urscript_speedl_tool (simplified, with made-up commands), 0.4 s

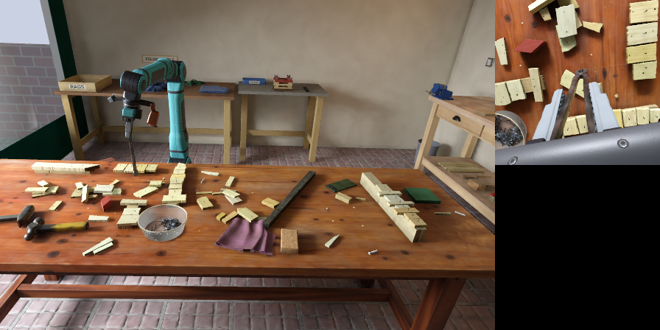R -504 487 1289, -20 98 -3, -13 0 99, 29. Base. Camera 1543, 2 44 90, 100 -4 0

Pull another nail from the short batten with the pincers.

speedl(in_tool([-0.053, 0.101, 0.082, 0.00, 0.02, 0.00]), a=5)
rq_move(254)
set_base([0.000, 0.000, 0.000])
